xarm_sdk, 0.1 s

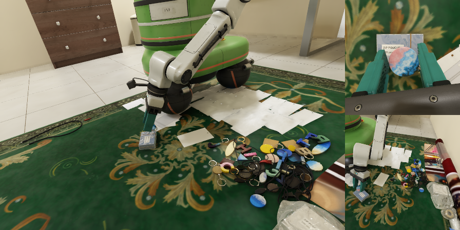R 234 -384 78, -16 -38 -91, -92 38 0, 44. Camera 819 -598 448, -76 42 -49, 54 83 -13
arm.set_servo_cartesian([233.6, -384.3, 78.2, -179.8, -24.5, -112.7])
arm.set_gripper_position(395)

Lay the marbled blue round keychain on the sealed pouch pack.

arm.set_servo_cartesian([231.2, -385.9, 77.6, -179.8, -24.5, -113.2])
arm.set_gripper_position(362)
